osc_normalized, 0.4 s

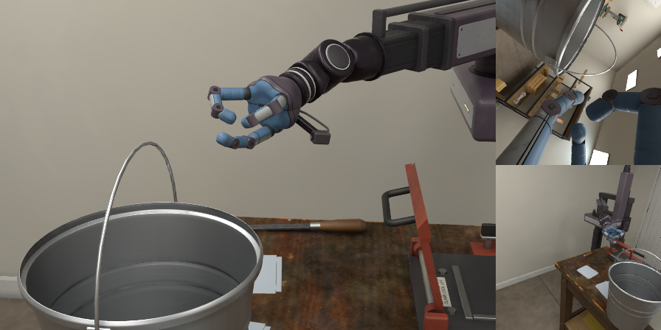R 562 625 328, 53 82 -20, 11 16 98, 10, tips 0 0 147, 16 10 108, -17 10 108. Camera 397 1508 647, 14 -92 -38, -99 -14 -3

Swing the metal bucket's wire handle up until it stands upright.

[-0.004, -0.006, 0.000, 0.000, 0.000, 0.000, 0.84, 0.000, -0.041, 0.015, 0.006, 0.005, 0.032, -0.009, 0.002, 0.038]
